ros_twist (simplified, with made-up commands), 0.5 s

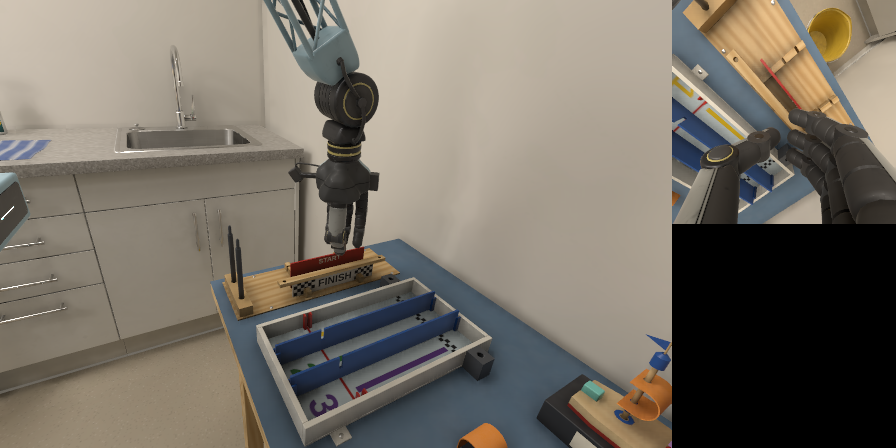R 699 56 902, 8 7 -99, 61 78 10, 8, tips 0 -17 175, 30 14 178, 0 15 178, -30 15 178. Camera 413 -474 1217, 41 81 -42, 90 -43 6

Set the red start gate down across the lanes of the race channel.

twist: {linear: {x: -0.045, y: 0.069, z: -0.031}, angular: {x: 0.01, y: 0.00, z: 1.25}}
gripper: {position: 0.009}
thumb: {thumb_x: 0.000, thumb_y: 0.000, thumb_z: 0.000}
index: {index_x: 0.000, index_y: 0.000, index_z: 0.000}
middle: {middle_x: 0.000, middle_y: 0.000, middle_z: 0.000}
ring: {ring_x: 0.000, ring_y: 0.000, ring_z: 0.000}
